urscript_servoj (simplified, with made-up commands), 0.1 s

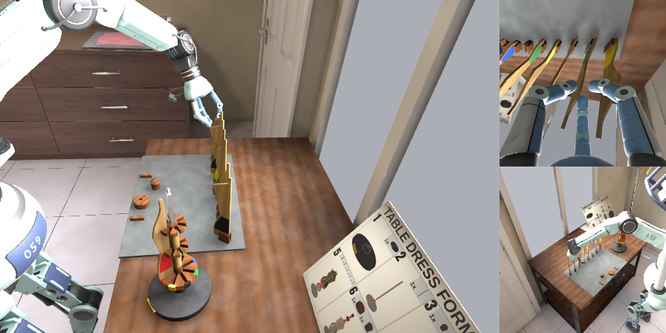R joints -49 48 71 -37 58 9, 497 418 197, 39 -22 -89, 49 87 0, 21, tips 0 -18 147, 16 9 146, -16 9 147. Torso joints 305. Base. Camera 554 -508 717, 8 79 -61, 100 -4 7
servoj([-0.8621, 0.8378, 1.2382, -0.6506, 1.0065, 0.1600])
rq_move(218)
set_thumb([0.000, -0.018, 0.147])
set_index([0.016, 0.009, 0.146])
set_middle([-0.016, 0.009, 0.147])
set_torso([0.305])
set_base([0.000, 0.000, 0.0000])

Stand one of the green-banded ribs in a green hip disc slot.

servoj([-0.8385, 0.8509, 1.2248, -0.6524, 0.9928, 0.1401])
rq_move(219)
set_thumb([0.000, -0.019, 0.146])
set_index([0.016, 0.010, 0.147])
